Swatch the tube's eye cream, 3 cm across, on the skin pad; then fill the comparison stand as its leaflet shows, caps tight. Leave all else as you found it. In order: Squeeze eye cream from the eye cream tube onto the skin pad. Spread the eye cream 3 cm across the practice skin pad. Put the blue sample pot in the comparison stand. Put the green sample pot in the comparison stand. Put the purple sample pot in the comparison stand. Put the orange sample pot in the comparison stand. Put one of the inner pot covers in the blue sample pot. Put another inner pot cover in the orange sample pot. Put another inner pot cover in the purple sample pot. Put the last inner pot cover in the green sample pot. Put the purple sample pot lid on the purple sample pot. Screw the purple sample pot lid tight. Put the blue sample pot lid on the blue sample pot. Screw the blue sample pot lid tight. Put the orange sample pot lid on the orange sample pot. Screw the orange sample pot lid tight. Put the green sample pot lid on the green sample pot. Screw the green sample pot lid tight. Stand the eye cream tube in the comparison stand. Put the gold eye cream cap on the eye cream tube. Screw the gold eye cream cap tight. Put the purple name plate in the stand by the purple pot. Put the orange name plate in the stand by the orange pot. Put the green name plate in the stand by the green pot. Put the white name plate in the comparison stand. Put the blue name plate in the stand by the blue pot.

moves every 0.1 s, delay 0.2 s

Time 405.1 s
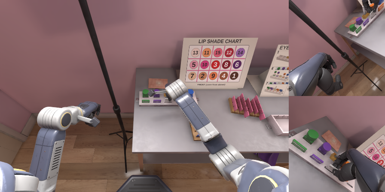C553 R539653358516599500499500600000t515539624i524554625m506554625r490542556l478542551e575626271 L447643321500600500480500402011t517471607i517435608m506457574r490460566l478461559e428630230 E500553

R500501499500500505500
R504502499500500509500
R505502499500500509500
R504503499500500508500
R502504499
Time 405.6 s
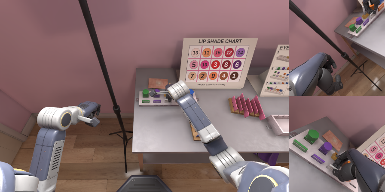C553 R539655358506600500499501600000t515539624i524554625m506554625r490543556l478542551e575627268 L447643321500600500480500402011t517471607i517435608m506457574r490460566l478461559e428630230 E500553

R502504499
hold
hold
Rt501518493i498491497
Rt500509497i499496498m499495497
